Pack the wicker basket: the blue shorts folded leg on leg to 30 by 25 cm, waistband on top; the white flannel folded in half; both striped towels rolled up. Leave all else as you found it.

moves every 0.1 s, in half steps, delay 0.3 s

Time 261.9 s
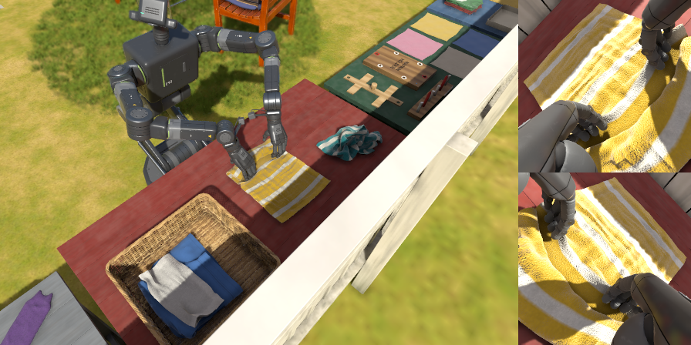C552 R487786473482597518586524455073t515503625i521591625m504591625r488592621l473593608e396721471 L517786501482597517453476585073t515497624i521409625m504409626r487408622l472407608e513715592

R497472505483500481500 L494470503483502483500
R495462505483500483500 L495462505483500483500
R493462507483500483500 L493462505483500483500
R484468515483500485500 L487470516483500483500
R476476524485500484500e473484494 L478476524485500484500
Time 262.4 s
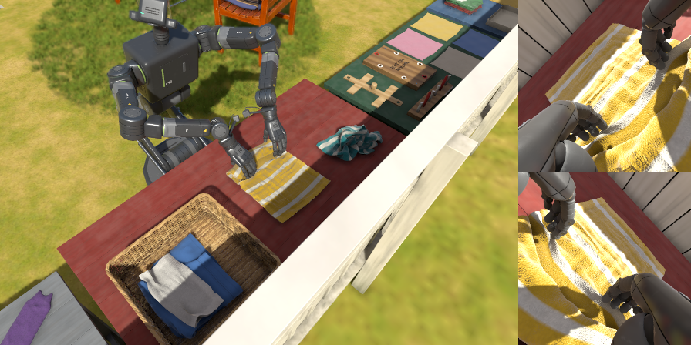C552 R488783472495600505588507453073t515503625i521591625m504591625r488591621l473593608e391719469 L518783501495600505450493587073t515497624i521409625m504409626r487408622l472407608e514711596

R472486527488500488500 L472484529490500488500
R476490524490500491500 L476488524492500491500
R484496515 L484496515
hold
L498498502500500500500
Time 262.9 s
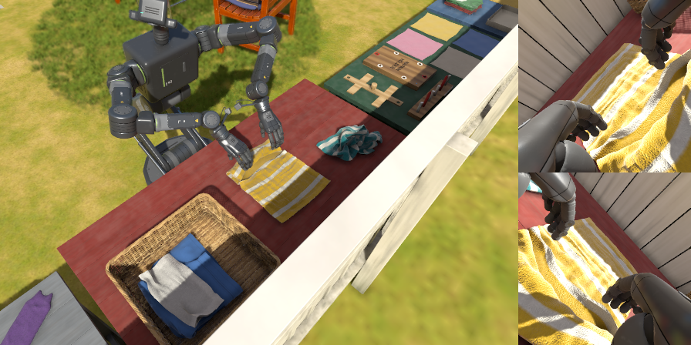C552 R485777475509599492588489454073t515503625i521591625m504591625r488591621l473593608e384715467 L515777504508599492451511586073t515497624i521409625m504409626r487408622l472407608e514706603

hold
hold
R495504505503500504500 L495504505503500504500
R491514510507500507500 L489514510505500507500e497496492
R486528513512500510500 L486530514512500512500e498504490
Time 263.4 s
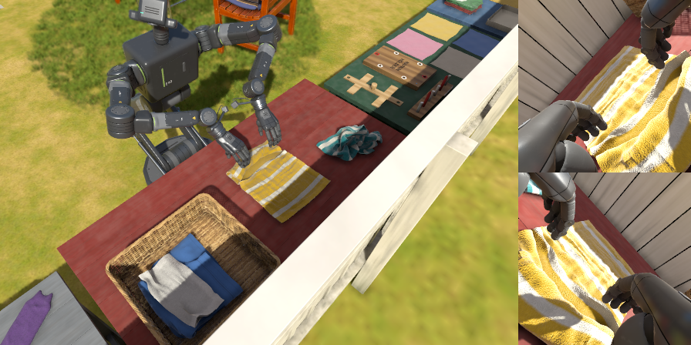C552 R483777477510599490588487454073t515503625i521591625m504591625r488591621l473593608e383715467 L513776505510599490451514586073t515497624i521409625m504409626r487408622l472407608e515706604

R486540514514500514500 L483540517514500514500e500510490
R488546512515500516500 L486546514515500516500e502520486
R491548510513500514500 L489550510512500512500e501522484
R495540505510500509500 L497540505510500509500e499518482
R496530503505500505500 L497530505507500505500
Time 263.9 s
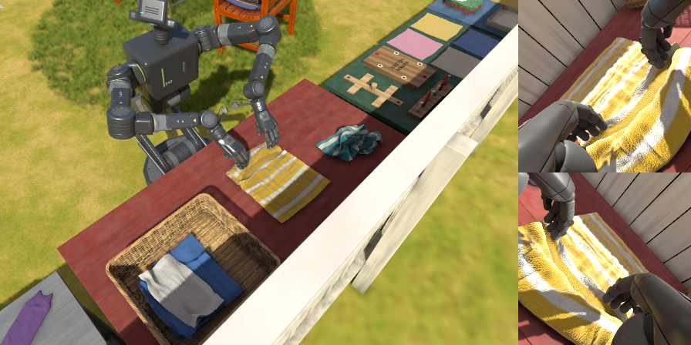C552 R481781479504600496588495453073t515503625i521591625m504591625r488591621l473593608e384716467 L510781508503600496450505587073t515497624i521409625m504409626r487408622l472407608e515706603

R498516502 L498514502
Lm501500499
Li500500501
Rm500499501 Lm501501500
Ri500500501
